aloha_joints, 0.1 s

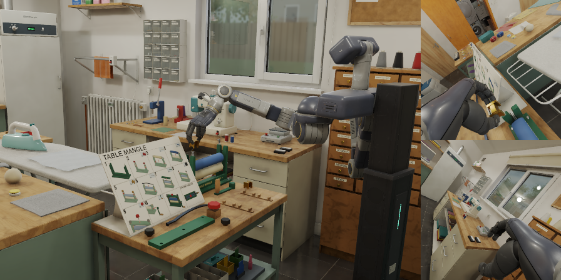R joints 47 34 -7 127 22 -88 -4, 462 -422 279, 55 -20 -81, 76 -28 58, 56, tips 15 11 125, 23 82 126, 7 82 125, -10 40 66, -22 39 60. L joints -31 89 69 76 -110 -79 55, 552 375 246, 16 6 -99, 14 -99 -4, 26, tips 14 -27 124, 23 -68 125, 6 -67 125, -10 -43 56, -22 -42 51. Torso joints 553. Base. Camera -821 1450 644, 74 -63 -22, -64 -77 3
[-0.540, 1.548, 1.206, 1.329, -1.915, -1.377, 0.962, 0.27, 0.014, -0.027, 0.124, 0.023, -0.068, 0.125, 0.006, -0.067, 0.125, -0.010, -0.043, 0.056, -0.022, -0.042, 0.051, 0.827, 0.591, -0.120, 2.217, 0.378, -1.530, -0.062, 0.59, 0.015, 0.011, 0.125, 0.023, 0.082, 0.126, 0.007, 0.082, 0.125, -0.010, 0.040, 0.066, -0.022, 0.039, 0.060, 0.553, 0.000, 0.000, 0.000]

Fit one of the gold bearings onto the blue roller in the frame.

[-0.400, 1.586, 1.222, 1.071, -1.963, -1.513, 1.120, 0.11, 0.015, -0.038, 0.122, 0.023, -0.063, 0.124, 0.006, -0.062, 0.123, -0.010, -0.043, 0.056, -0.021, -0.042, 0.051, 0.828, 0.587, -0.118, 2.219, 0.380, -1.529, -0.064, 0.59, 0.015, 0.011, 0.125, 0.023, 0.082, 0.126, 0.007, 0.082, 0.125, -0.010, 0.040, 0.065, -0.021, 0.039, 0.059, 0.553, 0.000, 0.000, 0.000]
